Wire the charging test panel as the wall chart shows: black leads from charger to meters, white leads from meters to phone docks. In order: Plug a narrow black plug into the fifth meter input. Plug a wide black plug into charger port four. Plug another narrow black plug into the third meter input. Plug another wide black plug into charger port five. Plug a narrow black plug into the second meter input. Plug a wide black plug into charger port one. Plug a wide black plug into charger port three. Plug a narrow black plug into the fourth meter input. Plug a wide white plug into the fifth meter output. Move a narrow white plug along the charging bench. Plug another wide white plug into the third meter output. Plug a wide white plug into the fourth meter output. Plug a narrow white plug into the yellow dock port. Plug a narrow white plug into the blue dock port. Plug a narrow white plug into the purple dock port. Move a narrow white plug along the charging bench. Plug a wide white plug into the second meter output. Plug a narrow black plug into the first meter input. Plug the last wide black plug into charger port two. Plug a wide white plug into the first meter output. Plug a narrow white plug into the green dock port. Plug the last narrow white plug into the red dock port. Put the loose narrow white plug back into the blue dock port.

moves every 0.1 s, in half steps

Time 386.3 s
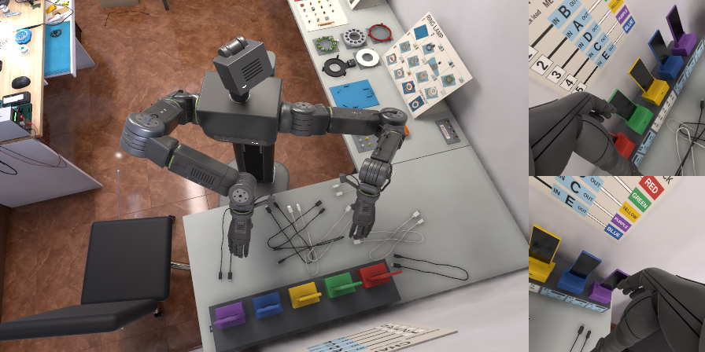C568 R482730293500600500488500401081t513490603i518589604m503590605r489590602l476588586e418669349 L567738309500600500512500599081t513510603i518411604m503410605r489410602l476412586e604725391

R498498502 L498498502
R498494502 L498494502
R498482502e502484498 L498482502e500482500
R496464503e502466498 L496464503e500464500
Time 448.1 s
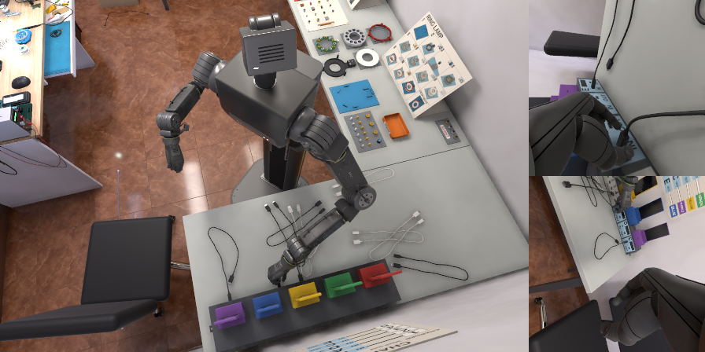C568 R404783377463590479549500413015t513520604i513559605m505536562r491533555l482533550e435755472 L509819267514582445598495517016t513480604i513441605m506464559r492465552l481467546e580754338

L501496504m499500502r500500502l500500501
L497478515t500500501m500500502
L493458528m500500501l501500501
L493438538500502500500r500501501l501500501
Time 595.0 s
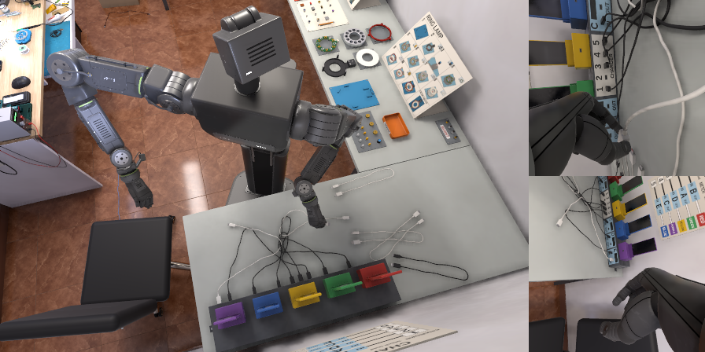C568 R385765332473590467577500436015t513520605i513559605m506537562r492534555l482533550e359669404 L557812324569571486520499598005t513474604i513449605m506463553r492465548l482465544e570735400

L391490421498560500500
L391496421498560502500r499499499
L391498419498560502500
L391502419500562502500
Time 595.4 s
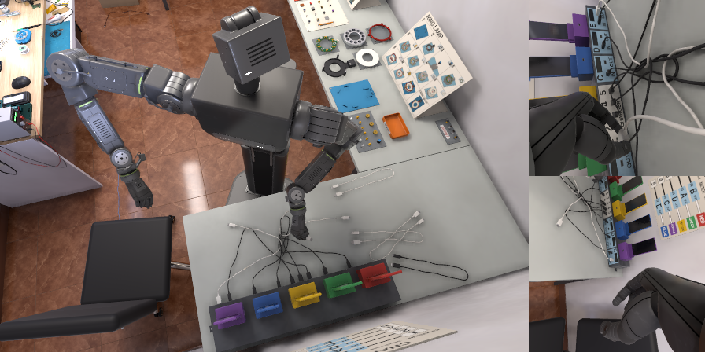C568 R385765332473590467577500436015t513520605i513559605m506537562r492534555l482533550e359669404 L535811309559571461556500583005t513474604i513449605m506463553r491464547l482465543e571740390

L391502419500562500500
L391504419500560502500
L391504419500556502500e501524382
L391506419500550502500e499520360
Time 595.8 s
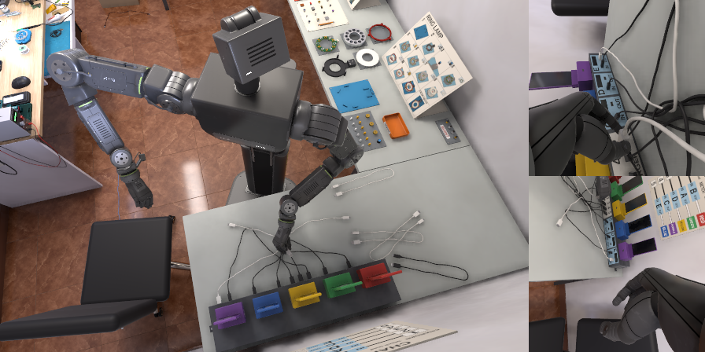C568 R385765332473590467577500436015t513520605i513559605m506537562r492534555l482533550e359669404 L518811296544571445578500562005t513474604i513449605m506463553r491464547l482465543e571745374

L394508419500544502500e492512345
L407514418500540502500e484504344
L421518420500536502500e478492354
L451524426502532500500e482484377
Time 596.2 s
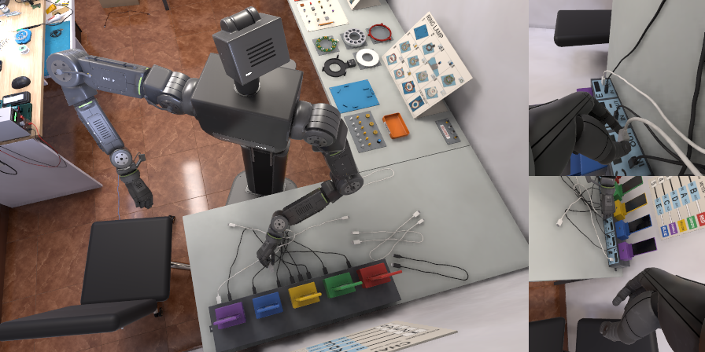C568 R385765332473590467577500436015t513520605i513559605m506537562r492534555l482533550e359669404 L499814281528571435592500539005t513474604i513449605m506463553r491464547l482465543e568747349

L479526433502526500500e485480403
L503530440502522502500e491484432
L512528449500518502500
L512520465500512502500
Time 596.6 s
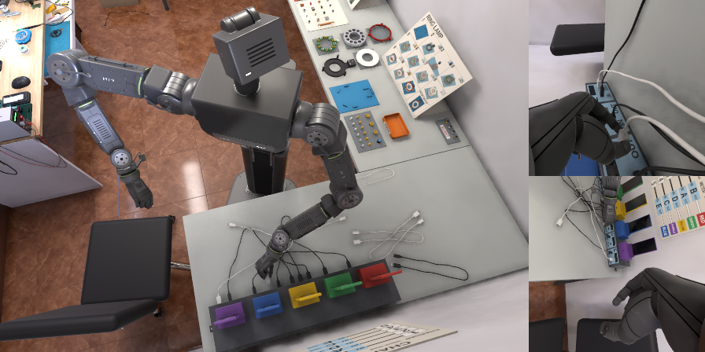C568 R385765332473590467577500436015t513520605i513559605m506537562r492534555l482533550e359669404 L498819271519571432596500527005t513474604i513449605m506463553r491464547l482465543e566744336

hold
Lt501490497i501509497
Lt501494498i501505498
L502498502m500500501r500500501l500500501
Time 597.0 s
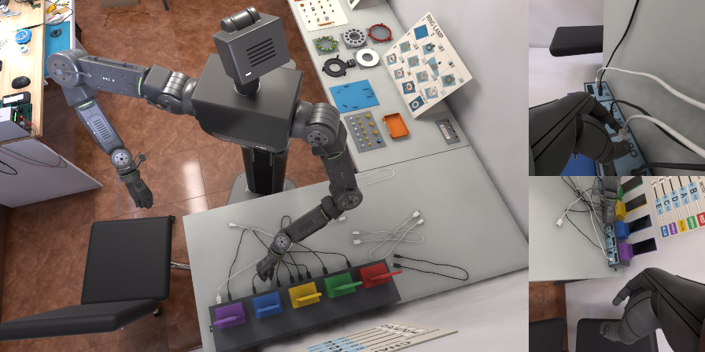C568 R385765332473590467577500436015t513520605i513559605m506537562r492534555l482533550e359669404 L498820269518571432597500526006t513474604i513449605m506463553r491464547l482465543e566744335

Lm500500502
hold
hold
L500498502
hold
hold
L502498502
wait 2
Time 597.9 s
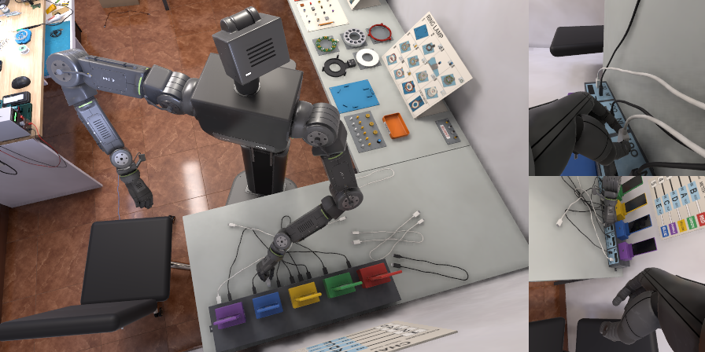C568 R385765332473590467577500436015t513520605i513559605m506537562r492534555l482533550e359669404 L498819269518571432597500526006t513474604i513448605m506463554r491464548l481465544e566744335

L501500494496502499500
L500502488493502497500
L499502484
L499502486495500497500
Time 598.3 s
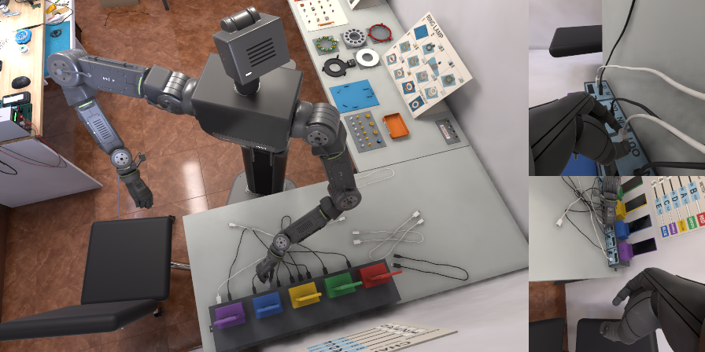C568 R385765332473590467577500436015t513520605i513559605m506537562r492534555l482533550e359669404 L498820267519569430597499525006t513474604i513448605m506463554r491464548l481465544e565744334

L502502487
L500502490
L502502489
L502500491
